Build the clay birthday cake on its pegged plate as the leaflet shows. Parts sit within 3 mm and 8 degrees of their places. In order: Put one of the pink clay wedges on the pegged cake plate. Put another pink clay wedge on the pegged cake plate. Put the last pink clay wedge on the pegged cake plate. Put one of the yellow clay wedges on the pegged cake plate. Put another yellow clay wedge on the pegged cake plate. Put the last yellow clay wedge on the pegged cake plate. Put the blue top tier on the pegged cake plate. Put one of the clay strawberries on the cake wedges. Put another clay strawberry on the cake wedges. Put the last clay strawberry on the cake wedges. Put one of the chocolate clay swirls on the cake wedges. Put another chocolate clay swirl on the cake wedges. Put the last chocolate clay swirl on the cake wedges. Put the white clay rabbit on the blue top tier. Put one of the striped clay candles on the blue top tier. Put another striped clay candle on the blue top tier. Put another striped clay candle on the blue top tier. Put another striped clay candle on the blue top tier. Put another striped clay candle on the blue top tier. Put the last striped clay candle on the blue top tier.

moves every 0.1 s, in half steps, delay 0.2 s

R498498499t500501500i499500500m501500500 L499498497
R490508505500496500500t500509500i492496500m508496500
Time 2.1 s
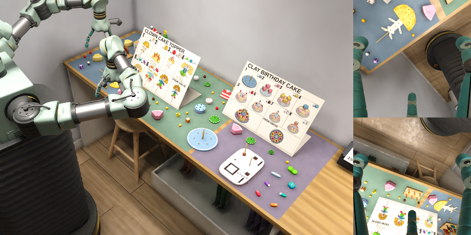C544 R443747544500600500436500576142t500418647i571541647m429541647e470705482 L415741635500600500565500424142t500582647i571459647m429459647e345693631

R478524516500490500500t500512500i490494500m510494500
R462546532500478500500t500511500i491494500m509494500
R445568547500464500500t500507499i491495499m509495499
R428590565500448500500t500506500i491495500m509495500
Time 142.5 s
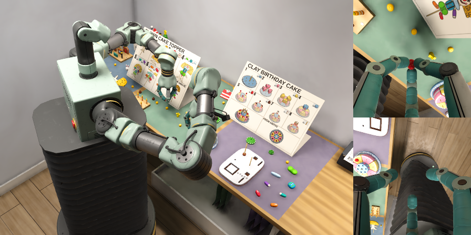C544 R530728472500600500413501452054t500465647i530517647m470518646e517691406 L504786580502600494584502553009t500512646i513494646m490493646e457725637

L622494380499564491500i492503496
L612494390499556491500
L599492404499546491500
L584494418498538493500
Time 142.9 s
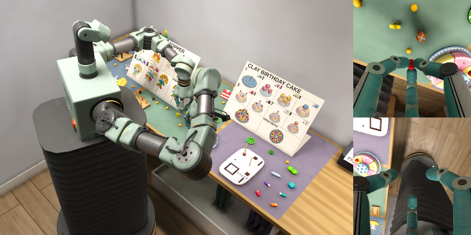C544 R530728471500600500412501452054t500465647i530517647m470518646e517691406 L523785562503600492598499522009t500512646i512493646m490493646e476723620

L568494434500528494500
L553496448499522496500
L535498465
L519504481
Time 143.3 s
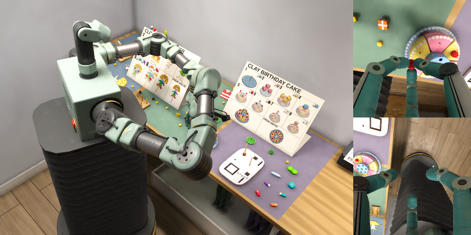C544 R530728472500600500413501452054t500465647i530517647m470518646e517691406 L535785551504600491600496504009t500512646i512493646m490493646e484721607

L504514493
L498526499
L497536501
L497538501
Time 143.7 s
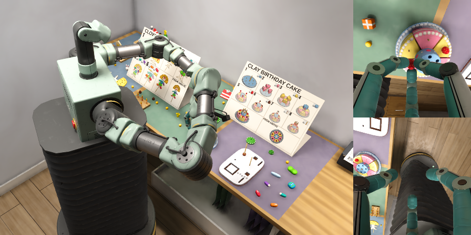C544 R530728472500600500413501452054t500465647i530517647m470518646e517691406 L538787548504599491600496501009t500511646i512493646m490493646e486722604

L498530499
hold
hold
hold
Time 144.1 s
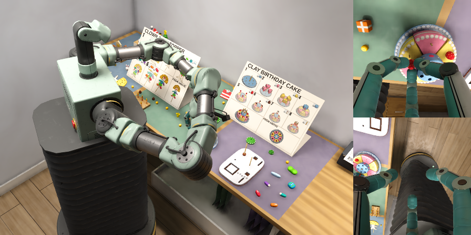C544 R530728472500600500413501452054t500465647i530517647m470518646e517691406 L538792548505599491600496501009t500511646i512493646m490493646e486726604

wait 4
L494498504
hold
hold
hold
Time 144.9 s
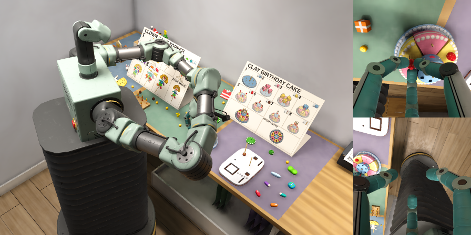C544 R530728472500600500413501452054t500465647i530517647m470518646e517691406 L538792548505599491600495501009t500511646i512493646m490493646e486726604

hold
L499504504
L500512506
L500518506
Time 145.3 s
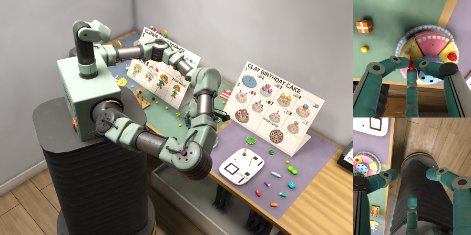C544 R530728472500600500413501452054t500465647i530517647m470518646e517691406 L538792549505599491600495501009t500511646i512493646m490493646e486726604

L498516506
L497510503
hold
hold
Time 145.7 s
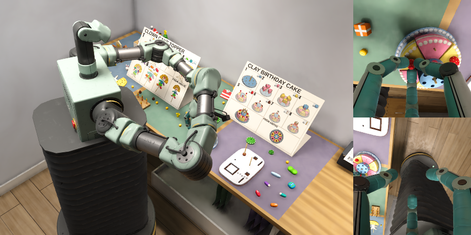C544 R530728472500600500413501452054t500465647i530517647m470518646e517691406 L538795549505599491600495501009t500511645i512493646m490493646e485728604

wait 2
Lt500498499i496502498m503502498
Lt500499500i499500500m501500500
Lt500501500i501499500m499499500
Lt500503500i503499500m498499500
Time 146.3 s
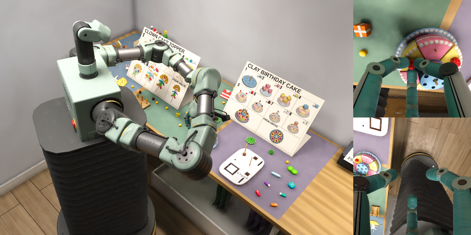C544 R530728472500600500413501452054t500465647i530517647m470518646e517691406 L538796549505599491600495501010t500512646i512493646m489493646e485728604

Lt500504500i503498500m497498500
Lt500506500i504497500m495497500
Lt500505500i503498500m495497500
Lt500504500
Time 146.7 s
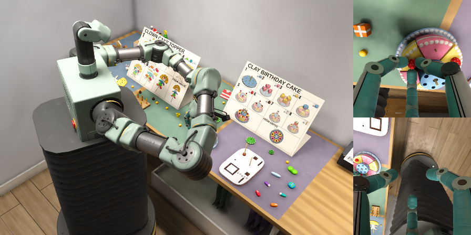C544 R530728472500600500413501452054t500465647i530517647m470518646e517691406 L538796549505599491600495501016t500516646i515491646m487492646e485728604

Lt500502501
hold
hold
Li501500501
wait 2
L498486499
L498474499
L498456499
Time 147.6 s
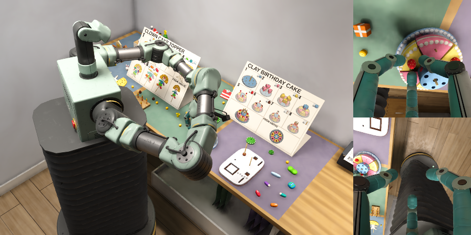C544 R530728472500600500413501452054t500465647i530517647m470518646e517691406 L538796549505599491600495501026t500521647i518489647m482489646e485728604

L497446501
L497442501
L496448501
L497462501
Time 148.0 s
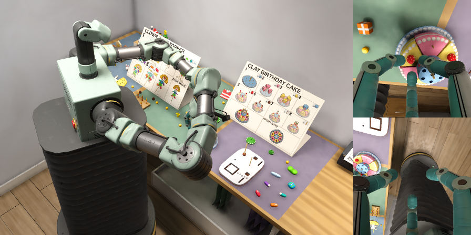C544 R530728472500600500413501452054t500465647i530517647m470518646e517691406 L538790549505599491600495501026t500521647i518489647m482489646e486724605

hold
hold
hold
hold
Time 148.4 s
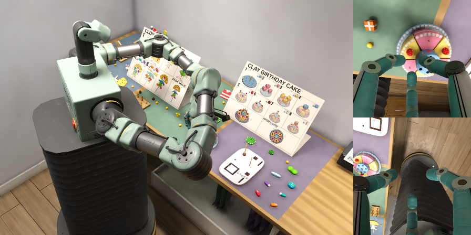C544 R530728472500600500413501452054t500465647i530517647m470518646e517691406 L538785549505599491600495501026t500521647i518489647m482489646e486721605

hold
B500501504
B499503516
B499506534
B498509552
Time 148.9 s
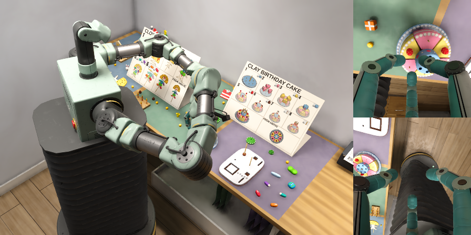C544 R530728472500600501413501451054t500465647i530517647m470518646e519691408 L538785550505599491600495502026t500521647i518490647m482489646e484721606

B498511564
B497512570
B497512571
B497511566
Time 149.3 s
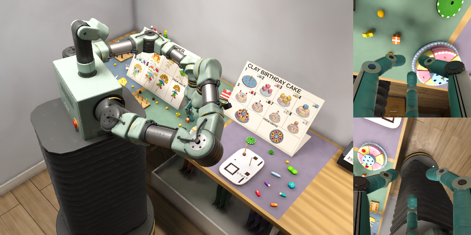C544 R532728492500600500421500439054t500465647i530517647m470518646e531690429 L528785570506599492599495516026t500521647i518490647m482489646e465721619

B498509556
B499507540
B500504521
hold
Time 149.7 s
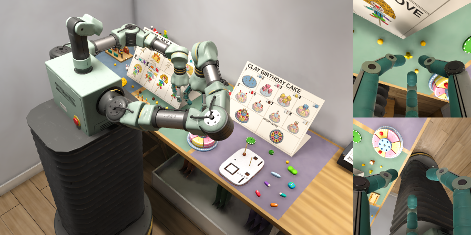C544 R530728515500600500433500426054t500465647i530517647m470518646e540691450 L513784591508599493594495533026t500521647i518490647m482489646e445721627

hold
hold
hold
hold
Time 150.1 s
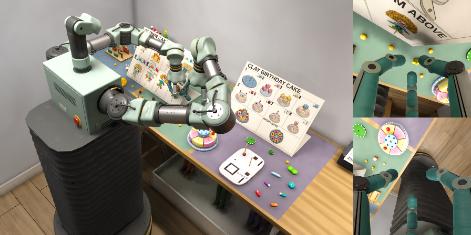C544 R530728518500600500434500425054t500465647i530517647m470518646e541691451 L511785593507599493594495535026t500521647i518490647m482489646e443721628

hold
L496498501
hold
hold
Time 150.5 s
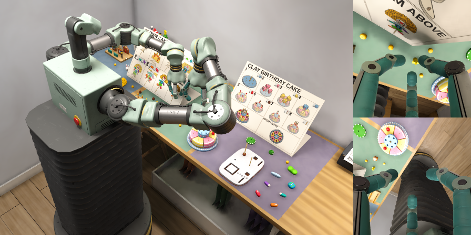C544 R530728518500600500434501425054t500465647i530517647m470518646e541691452 L511785593508599493594495535026t500521647i518490647m482489646e443721628

hold
hold
L479496514
L457496528
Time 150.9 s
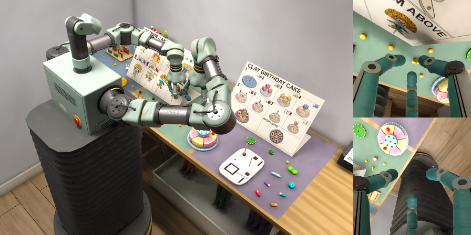C544 R530728517500600501434501425054t500465647i530517647m470518646e541691451 L511785593507599493594495535026t500521647i518490647m482489646e443721628

L431496549
L407496566
L385498586
L368498602
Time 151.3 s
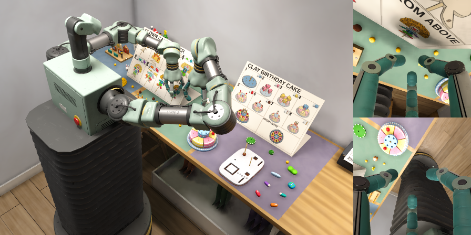C544 R530728518500600501434501425054t500465647i530517647m470518646e541691452 L504784599508599493594495535026t500521647i518490647m482489646e436720634

L359500614
L355500621
L354502623
L354502624
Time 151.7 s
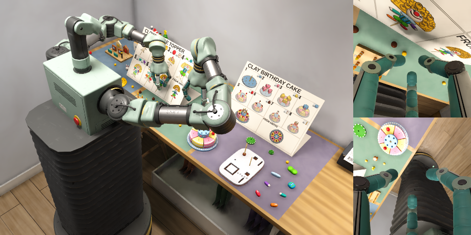C544 R530728518500600501434501425054t500465647i530517647m470518646e541691451 L484785614508599493593495535026t500521647i518490647m482489646e415720646

L355502627
L354502629
L356504630
L356504630502502501500
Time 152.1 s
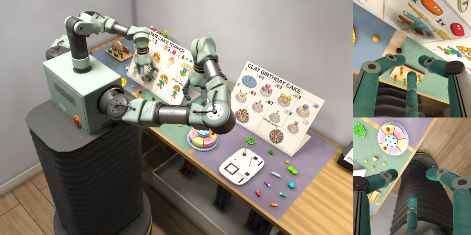C544 R530728518500600501434501425054t500465647i530517647m470518646e541691451 L463785633508599493594495535026t500521647i518490647m482489646e390719651

L358504630505514504500
L357504628509528505500
L359504628511546510500
L359504628515560511500
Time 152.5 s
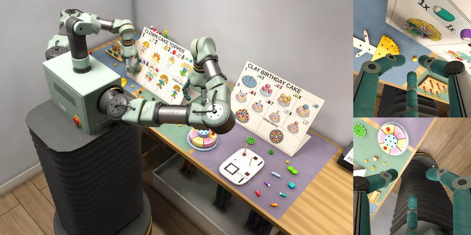C544 R530728518500600501434501425054t500465647i530517647m470518646e541691451 L442786653507600494595495530026t500521647i518490647m482489646e368717651

L361504629516570516500
L359504626517578518500
L361504627516582522500
L361504629515584524500
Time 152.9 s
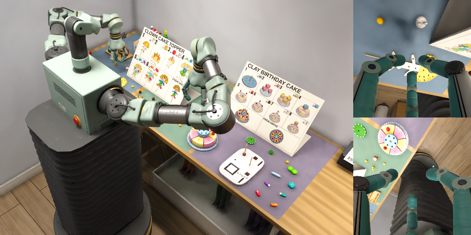C544 R530728518500600500434501425054t500465647i530517647m470518646e541691451 L421787672500600500600500499025t500521647i518490647m482489646e356715648

L363506629513580525500
L365506628511576525500
L371506622507566523500
L381504612506556519500
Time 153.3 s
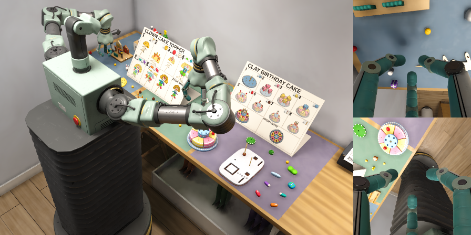C544 R530728518500600500434501425054t500465647i530517647m470518646e541691451 L401789692490599509590513459025t500521647i518490647m482489646e350714646

L395502600504540514500
L410502586
L426500570503512505500
L444500555
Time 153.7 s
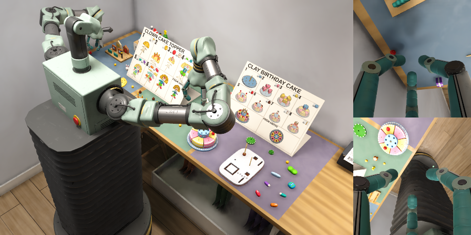C544 R530728518500600500434501425054t500465647i530517647m470518646e541691451 L384790708485598514576521439025t500521647i518490647m482489646e350715646

L463498534
L479498518
hold
hold
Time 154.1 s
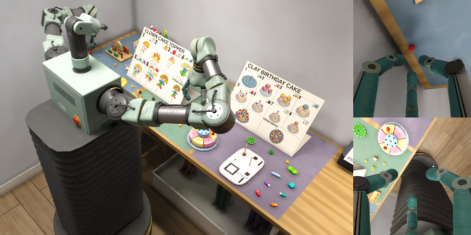C544 R530728518500600500434501425054t500465647i530517647m470518646e541691451 L377790715484598515575522437025t500521647i518490647m482489646e352716647

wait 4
L502496494
hold
hold
hold
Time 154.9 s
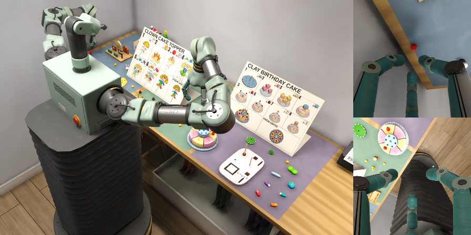C544 R530728518500600500434501425054t500465647i530517647m470518646e541691451 L376790716484597516575522437025t500521647i518490647m482489646e351716647

hold
L497512501
L496528507
L492550512
L491562514
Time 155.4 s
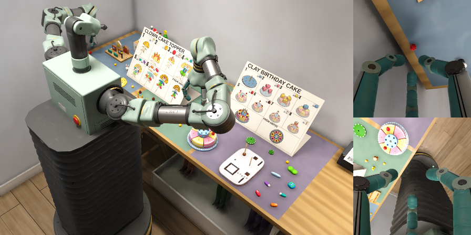C544 R530728518500600500434501425054t500465647i530517647m470518646e541691451 L376791715484597516575522438025t500521647i518490647m482489646e352716647

L495566509
L496560505
L498548499
L499536497
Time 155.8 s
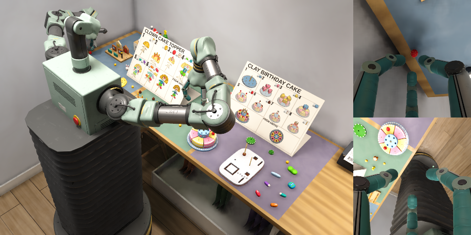C544 R530728518500600500434501425054t500465647i530517647m470518646e541691451 L375800718484597515575522438025t500521647i518490647m482489646e356721648

L499522497
hold
hold
Lt500501500
